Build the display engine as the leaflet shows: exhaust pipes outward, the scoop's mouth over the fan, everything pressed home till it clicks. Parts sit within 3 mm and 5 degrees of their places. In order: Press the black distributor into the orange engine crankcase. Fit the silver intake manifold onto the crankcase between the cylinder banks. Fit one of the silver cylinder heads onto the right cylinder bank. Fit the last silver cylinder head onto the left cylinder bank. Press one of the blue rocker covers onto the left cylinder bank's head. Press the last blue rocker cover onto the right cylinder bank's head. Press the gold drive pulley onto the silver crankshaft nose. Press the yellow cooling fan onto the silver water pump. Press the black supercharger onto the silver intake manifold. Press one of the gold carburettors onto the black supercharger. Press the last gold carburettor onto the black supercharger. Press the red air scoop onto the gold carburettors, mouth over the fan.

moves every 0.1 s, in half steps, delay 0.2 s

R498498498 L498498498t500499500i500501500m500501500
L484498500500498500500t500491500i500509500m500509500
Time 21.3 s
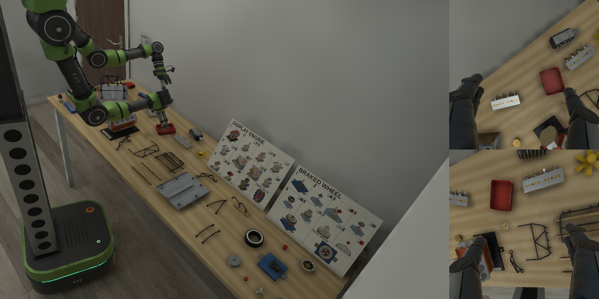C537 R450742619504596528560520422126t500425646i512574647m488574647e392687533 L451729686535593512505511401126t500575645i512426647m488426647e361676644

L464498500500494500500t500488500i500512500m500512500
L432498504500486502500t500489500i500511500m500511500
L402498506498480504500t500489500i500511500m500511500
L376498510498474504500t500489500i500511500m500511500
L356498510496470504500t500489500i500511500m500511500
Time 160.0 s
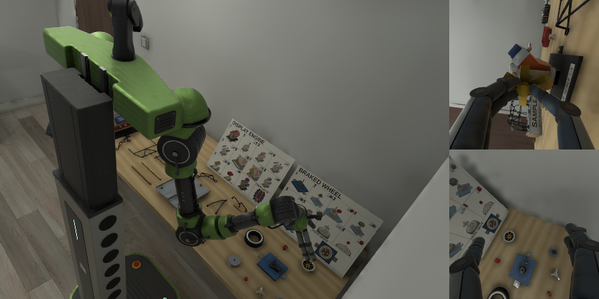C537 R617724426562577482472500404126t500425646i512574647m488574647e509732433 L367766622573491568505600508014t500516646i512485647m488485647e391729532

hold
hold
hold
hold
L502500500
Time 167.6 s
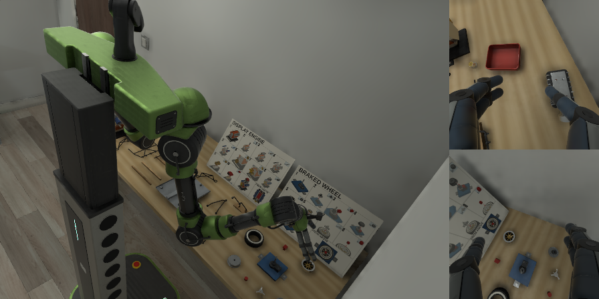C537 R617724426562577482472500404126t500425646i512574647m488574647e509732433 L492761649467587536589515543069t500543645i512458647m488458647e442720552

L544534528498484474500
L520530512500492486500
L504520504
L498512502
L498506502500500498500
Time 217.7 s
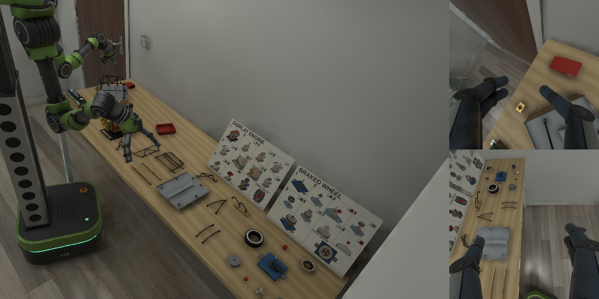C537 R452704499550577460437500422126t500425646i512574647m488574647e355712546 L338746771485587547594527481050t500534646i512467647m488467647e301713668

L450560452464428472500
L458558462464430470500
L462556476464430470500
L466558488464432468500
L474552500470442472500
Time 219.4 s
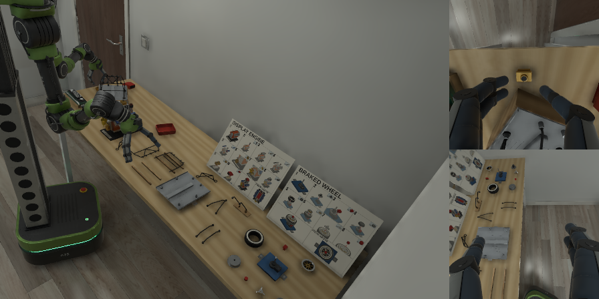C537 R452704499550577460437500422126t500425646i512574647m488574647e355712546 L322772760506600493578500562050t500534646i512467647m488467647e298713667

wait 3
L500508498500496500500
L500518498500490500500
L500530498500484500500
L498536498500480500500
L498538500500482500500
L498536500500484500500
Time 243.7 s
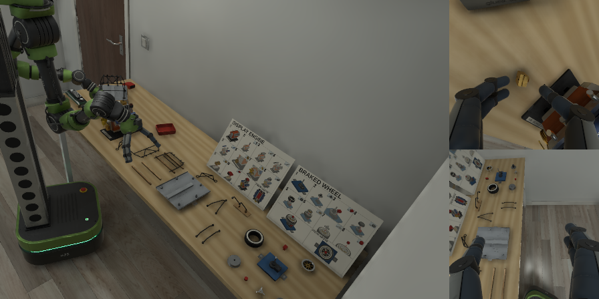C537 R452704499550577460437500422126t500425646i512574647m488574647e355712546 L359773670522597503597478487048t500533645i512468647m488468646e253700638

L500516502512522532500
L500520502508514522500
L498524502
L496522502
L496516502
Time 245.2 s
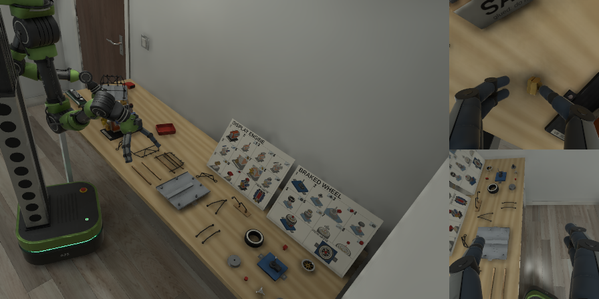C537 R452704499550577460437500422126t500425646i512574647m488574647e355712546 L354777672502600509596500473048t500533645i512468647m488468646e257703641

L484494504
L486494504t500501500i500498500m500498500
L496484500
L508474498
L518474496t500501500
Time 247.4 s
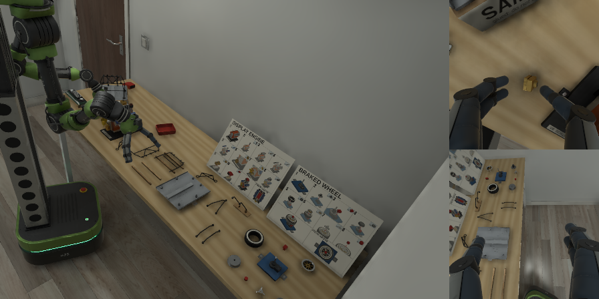C537 R452704499550577460437500422126t500425646i512574647m488574647e355712546 L356775672502600509596500473051t500534645i512467647m488467646e258704643

L496514502
L492506502
L486502504
L482498504
L480496506
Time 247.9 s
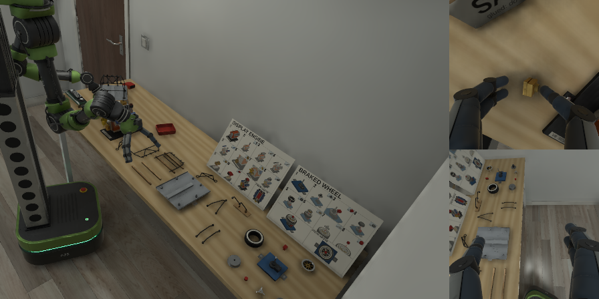C537 R452704499550577460437500422126t500425646i512574647m488574647e355712546 L356779672502600509596500473051t500534645i512467647m488467646e259704643

L478496506
L480496506
L480496506
L480496506
L478496506
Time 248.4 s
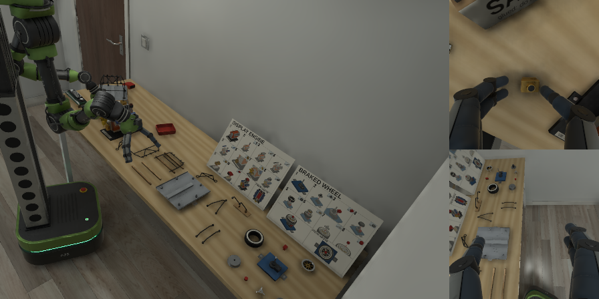C537 R452704499550577460437500422126t500425646i512574647m488574647e355712546 L352779673502600509596500473051t500534645i512467647m488467646e257702639

L478498506
L480498506
L482498504
L486494504
L490490504
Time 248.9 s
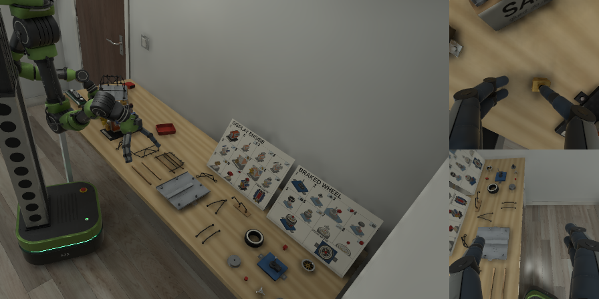C537 R452704499550577460437500422126t500425646i512574647m488574647e355712546 L348778674502600509596500473051t500534645i512467647m488467646e256701634

L498482502
L506478498
L522476494
L536478490
L538484490
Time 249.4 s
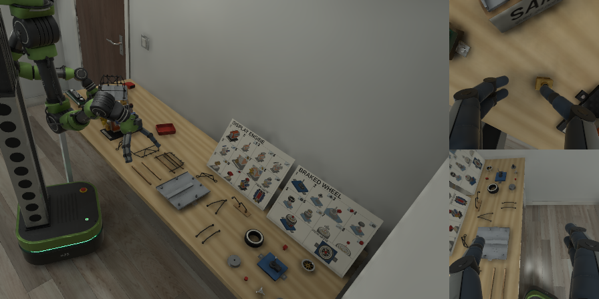C537 R452704499550577460437500422126t500425646i512574647m488574647e355712546 L347775674502600509596500473051t500534645i512467647m488467646e255700633

L532490492
L518494496
hold
hold
hold
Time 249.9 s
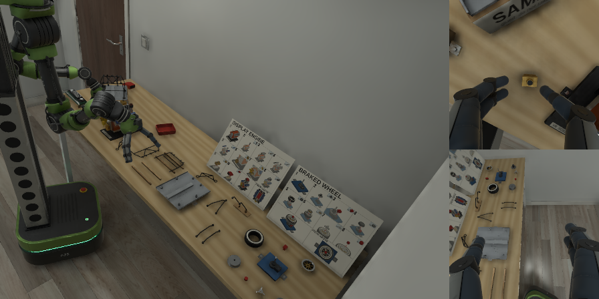C537 R452704499550577460437500422126t500425646i512574647m488574647e355712546 L354772672502600509596500473051t500534645i512467647m488467646e257702641

L504508500494500502500
L510518498488498504500
L514528498480498504500
L514536498478498506500
L512540498478498504500
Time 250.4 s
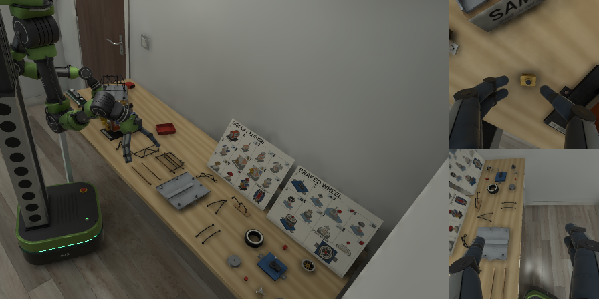C537 R452704499550577460437500422126t500425646i512574647m488574647e355712546 L355774672501600504596500474051t500534645i512467647m488467646e260704641

L506540498484498504500
L502534500490498502500
L500528500t500498500i500502500m500502500
L498520500t500496500i500504500m500503500
L498514500t500498500i500502500m500502500
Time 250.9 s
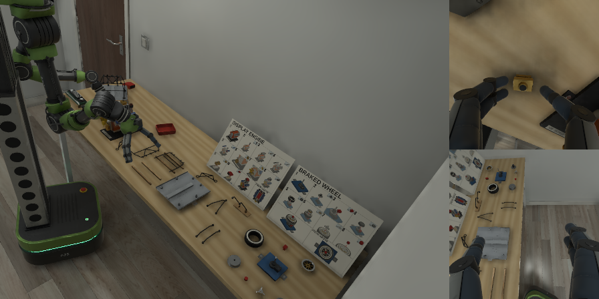C537 R452704499550577460437500422126t500425646i512574647m488574647e355712546 L357782671498600492597500475051t500534645i512467647m488467646e267707641

L498508500t500494499i500505499m500504500
Lt500501500i500499500m500500501
Lt500501500i500499500
Lt500497500i500504500m500504500
Lt500495500
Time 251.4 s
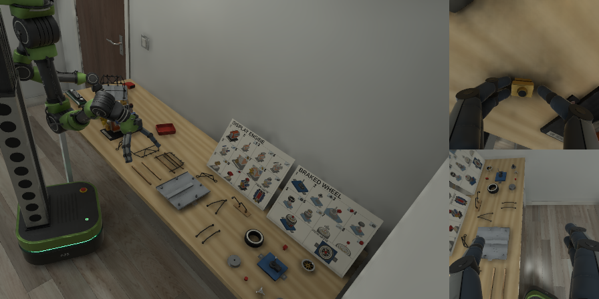C537 R452704499550577460437500422126t500425646i512574647m488574647e355712546 L357785671498600492597500475044t500530645i512470646m488470647e268707641

Lm500506499
Lt500496500i500504500m500505500
Lt500496500i500504500m500505500
Lt500496500i500504500m500504500
Lt500501500i500504500m500501500
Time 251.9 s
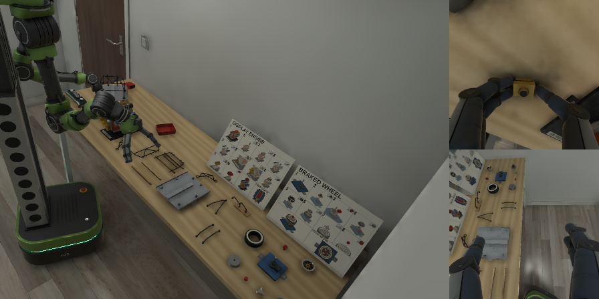C537 R452704499550577460437500422126t500425646i512574647m488574647e355712546 L357785671498600492597500475033t500525645i512475646m488476647e268707641

Lt500498500i500501500m500502500
Lt500491497i500506498m500507498
Lt500484494i500510497m500512496
Lt500483494i500512497m500513496
L498494500i500513497m500514496
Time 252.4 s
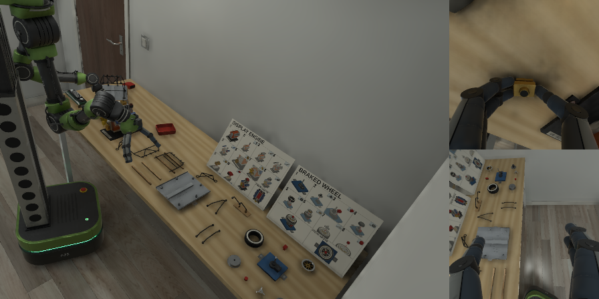C537 R452704499550577460437500422126t500425646i512574647m488574647e355712546 L357785671498600492597500475030t500524645i512476646m488477647e268707641

L498488500
L498476500i500513496
L498468500
L498462500
L498460502
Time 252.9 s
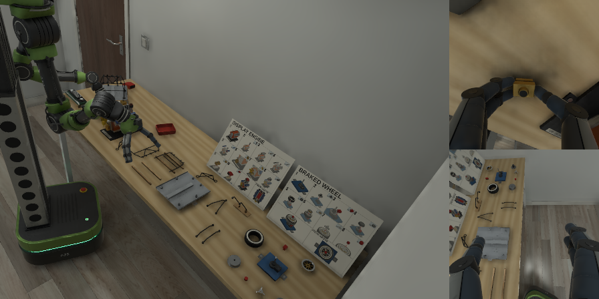C537 R452704499550577460437500422126t500425646i512574647m488574647e355712546 L357781671498600492597500475029t500523644i512476646m488477647e267707641

L498464502
L498472502
L498484500
L498492500
hold
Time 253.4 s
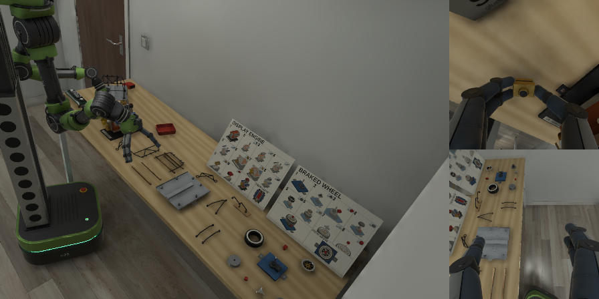C537 R452704499550577460437500422126t500425646i512574647m488574647e355712546 L357775671498600492597500475029t500523644i512477646m488477647e266706640

hold
hold
L500488500t500492498i500506498m500507498
L502472498500502500500t500500501i500502500m500502500
L508440492500508500500t500493498i500507498m500507498
L514414486500516500500t500486495i500512497m500512496
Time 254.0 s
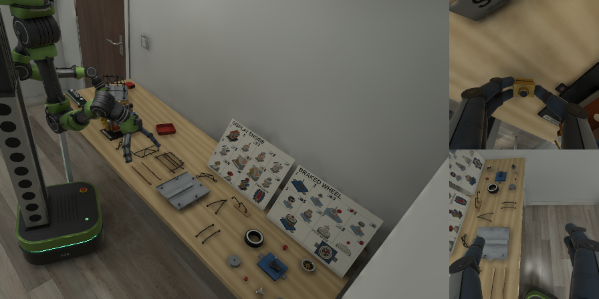C537 R452704499550577460437500422126t500425646i512574647m488574647e355712546 L357772671498600492597500475030t500524645i512476646m488477647e266706640

L522388480500522500500t500483494i500513496m500514496
L524374478500528502500i500513496
L528368474500530502500
L532368470500532502500
L542376458500534502500
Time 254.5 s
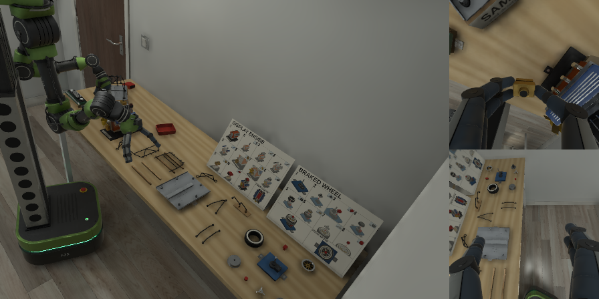C537 R452704499550577460437500422126t500425646i512574647m488574647e355712546 L362749667496600493591500460029t500523644i512477646m488478647e270708645

L554390446500534502500
L572424430500532502500
L586460418500532502500
L592494412500530502500
L586516416498526500500
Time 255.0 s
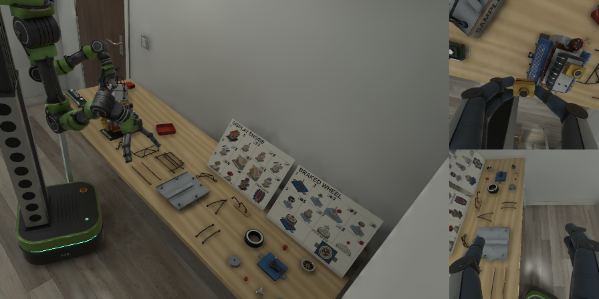C537 R452704499550577460437500422126t500425646i512574647m488574647e355712546 L373729656494600495580502441029t500523644i512477646m488478647e285712654

L560532440498518500500
L532538468498512500500
L510536490
L500528498
L496518500
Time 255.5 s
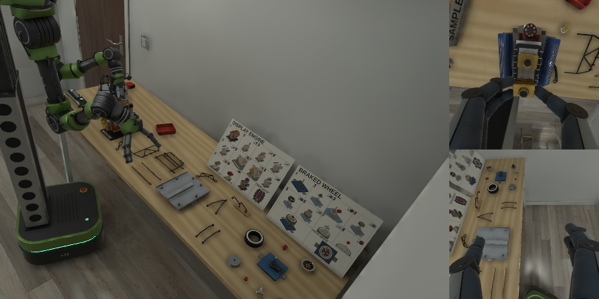C537 R452704499550577460437500422126t500425646i512574647m488574647e355712546 L388734643492600496570503428029t500523644i512477646m488478647e301713657

hold
L498504500500500498500
hold
hold
L498498502
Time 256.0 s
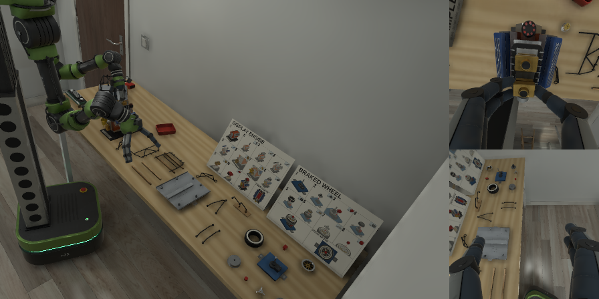C537 R452704499550577460437500422126t500425646i512574647m488574647e355712546 L388737642493600496569502428029t500523644i512477646m488478647e299713657

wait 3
L496500500
hold
L496502500
hold
L496504500
L498504500
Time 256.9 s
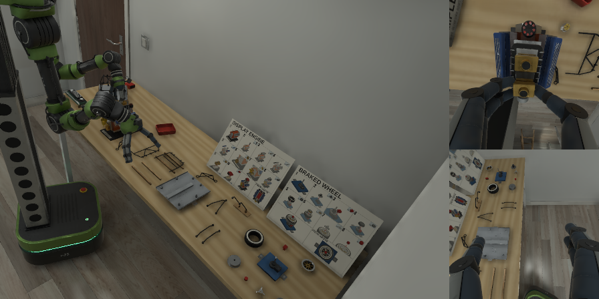C537 R452704499550577460437500422126t500425646i512574647m488574647e355712546 L388737643493600496570502428029t500523644i512477646m488478647e299713657

L498504500
L498504502
L496504502
L496506502
hold
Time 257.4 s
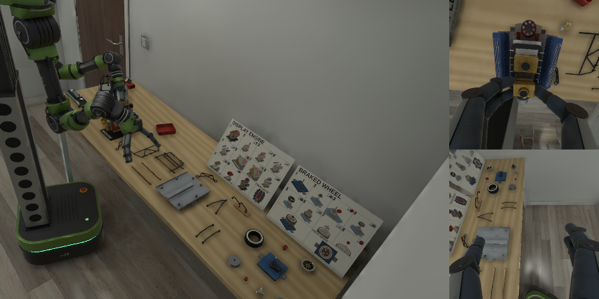C537 R452704499550577460437500422126t500425646i512574647m488574647e355712546 L388738642493600496570502428029t500523644i512477646m488478647e299713657

hold
L498502502
hold
hold
hold
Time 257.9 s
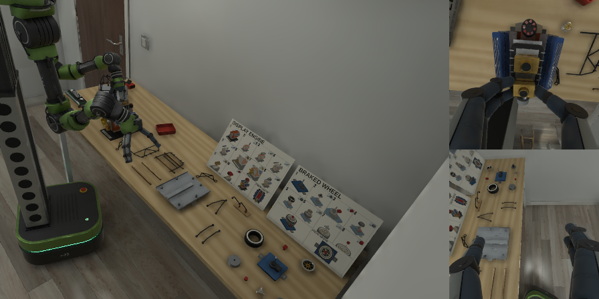C537 R452704499550577460437500422126t500425646i512574647m488574647e355712546 L387739643493600496569502428029t500523644i512477646m488478647e298713657

L498500500
L498502500
L498504500
L498506502
hold
hold
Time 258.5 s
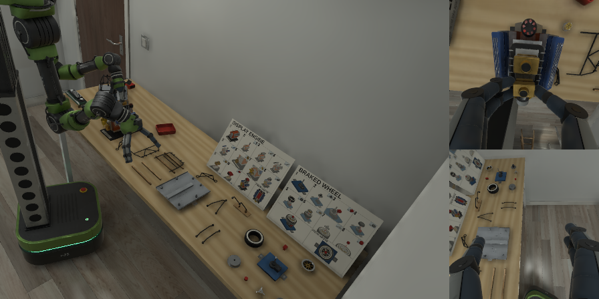C537 R452704499550577460437500422126t500425646i512574647m488574647e355712546 L387740642493600496570502428029t500523644i512477646m488478647e298713657

L498508502t500481493i500515496m500516495
L498514502t500475489i500520493m500521492
L498518502
L498522502i500521493m500522492
L498524502
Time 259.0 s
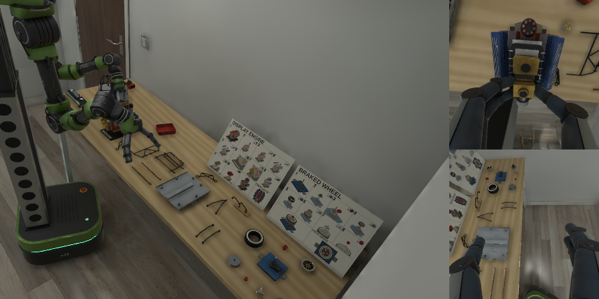C537 R452704499550577460437500422126t500425646i512574647m488574647e355712546 L388740642493600496569502428028t500522644i512477646m488478646e298713657

L498526502
hold
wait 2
L496510504
L496498504
L498494504
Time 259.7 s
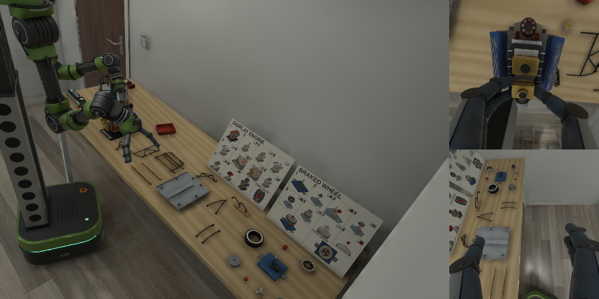C537 R452704498550577460437501422126t500425646i512574647m488574647e355712546 L388741642493600496570502428028t500521643i512476646m488477646e298713657

L498492502
L496492502
L496492502
hold
hold
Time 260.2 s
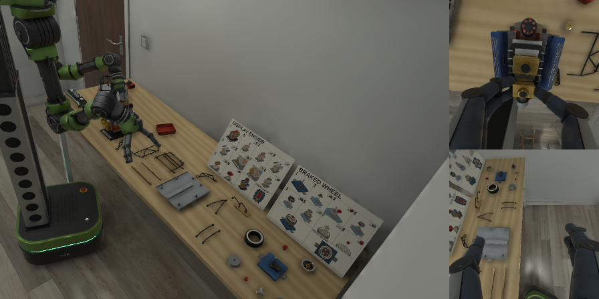C537 R453704499550577460437500422126t500425646i512574647m488574647e355712546 L387740642492600496569503428028t500522644i512477646m488478646e298713657

L498496502t500477491i500519493m500520493
L498498502t500483494i500514495m500515495
Lt500494499i500505499m500505499
Lt500501500i500499500m500499500
Lt500502500i500498500m500498500
Lt500503500i500497500m500497500
Lt500503500i500496500m500496500
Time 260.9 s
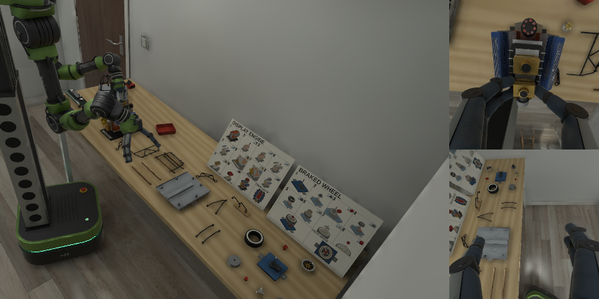C537 R452704499550577460437500422126t500425646i512574647m488574647e355712546 L387740642493600496570502428033t500525644i512475647m488476647e298713657

Lt500506500i500495500m500494500
Lt500505501
Li500497500
Lt500502501
L498498500
L498492500
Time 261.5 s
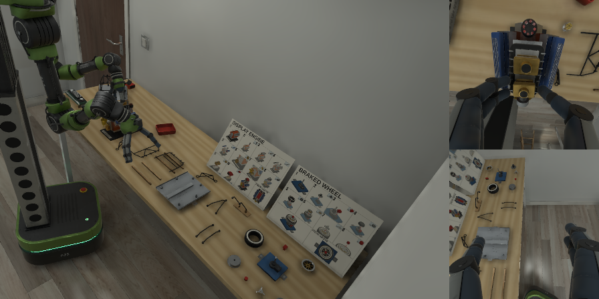C537 R452704499550577460437500422126t500425646i512574647m488574647e355712546 L387740643493600496570502428045t500532645i512469647m488469647e298713657

L498482502t500504500i500496500m500496500
L496462514500496500500t500510500i500490500m500490500
L492444530500492500500i500491500
L488426566500482500500
L484418600498472500500
L480420626498464500500
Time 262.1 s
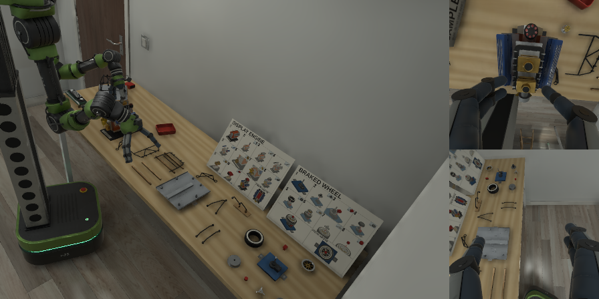C537 R452704499550577460437500422126t500425646i512574647m488574647e355712546 L387734644493600496571502430060t500539646i512462647m488462647e300713657

L478428638496462500500
L476438646498460500500
L476446650498458500500
L476456652498454500500
L476466654498454500500
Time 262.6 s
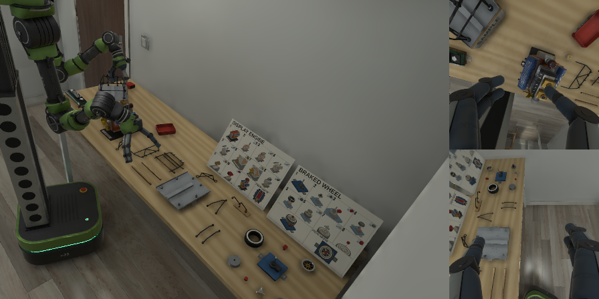C537 R452704499550577460437500422126t500425646i512574647m488574647e355712546 L383717673495600491588500452065t500542646i512460647m488460647e307713661

L476476656498452500500
L476484658498452500500
L474492658496452500500
L474500658496452500500
L474514656498450500500
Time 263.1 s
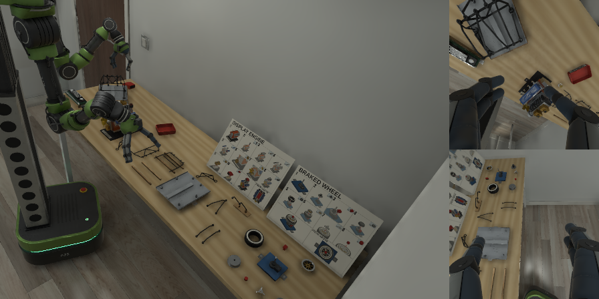C537 R452704499550577460437500422126t500425646i512574647m488574647e355712546 L379711703499599488598499482065t500542646i512460647m488460647e312711670

L476526654498450500500
L476546650498450500500
L478562644498450498500
L478582634498452498500
L480596624498452498500
